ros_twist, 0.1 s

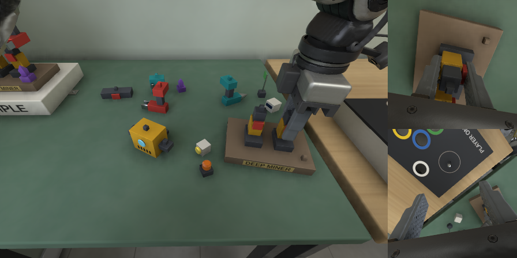R 400 -350 262, 0 0 -100, -93 36 0, 69. L 389 -127 61, 0 0 -100, -100 5 0, 30. Base. Head 8 45. Camera 121 11 297, 70 10 -70, 14 -99 0

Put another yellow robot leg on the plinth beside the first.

right_twist: {linear: {x: 0.000, y: 0.000, z: 0.000}, angular: {x: 0.00, y: 0.00, z: 0.00}}
right_gripper: {position: 0.069}
left_twist: {linear: {x: 0.000, y: 0.000, z: 0.000}, angular: {x: 0.00, y: 0.00, z: 0.00}}
left_gripper: {position: 0.040}
cmd_vel: {linear: {x: 0.000, y: 0.000}, angular: {z: 0.00}}
head: {pan: 0.00, tilt: 0.00}
